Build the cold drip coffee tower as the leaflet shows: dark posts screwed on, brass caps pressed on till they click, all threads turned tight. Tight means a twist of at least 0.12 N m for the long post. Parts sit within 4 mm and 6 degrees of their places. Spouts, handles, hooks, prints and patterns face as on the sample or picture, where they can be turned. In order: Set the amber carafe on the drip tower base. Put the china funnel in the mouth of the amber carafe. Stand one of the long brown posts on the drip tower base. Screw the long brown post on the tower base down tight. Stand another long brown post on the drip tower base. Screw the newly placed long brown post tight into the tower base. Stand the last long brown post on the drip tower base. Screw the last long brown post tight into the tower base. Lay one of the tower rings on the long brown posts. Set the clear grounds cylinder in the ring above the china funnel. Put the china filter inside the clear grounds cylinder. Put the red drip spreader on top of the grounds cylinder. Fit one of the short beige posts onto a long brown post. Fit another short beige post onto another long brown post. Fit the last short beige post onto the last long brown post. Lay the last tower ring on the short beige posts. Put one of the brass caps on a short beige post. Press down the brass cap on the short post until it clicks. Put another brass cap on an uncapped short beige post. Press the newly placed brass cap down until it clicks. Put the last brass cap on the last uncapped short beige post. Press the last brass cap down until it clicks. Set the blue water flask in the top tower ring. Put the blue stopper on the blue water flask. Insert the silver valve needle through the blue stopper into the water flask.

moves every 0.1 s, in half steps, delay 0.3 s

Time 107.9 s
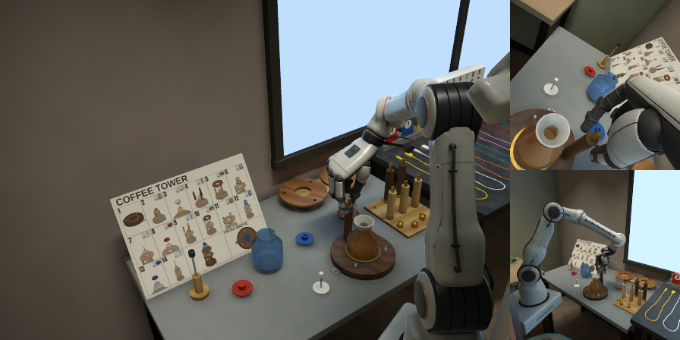C531 R557691513500600499405499469000t504551677i539581679m509563598r486558588l469557579e585585435

hold
Rt514509498i494489496
Rt515510497i493489495
Rt516511496i493489494
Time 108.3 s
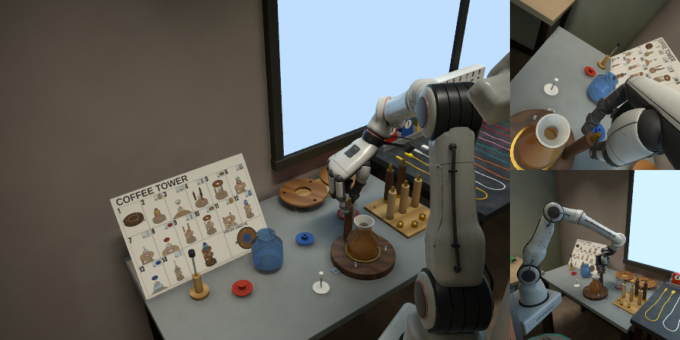C531 R557690513500600499405499469000t507553677i536580679m509563598r486558588l469557579e585585435

Rt517513496i494488495
Rt516514496i495486495
Rt515515496i496485495
hold
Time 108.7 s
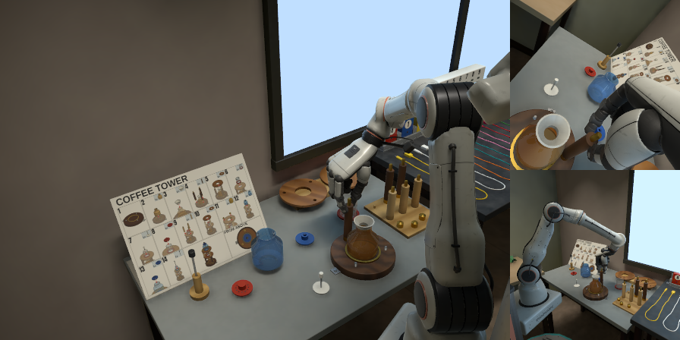C531 R557691513500600499405499469003t510549676i529584678m509563598r486558588l469557579e585585435

Rt508495500i498503500
R504496493499500499500t507492500i500506500
Rt504493500i502505500
R501498496t494498500i508501500
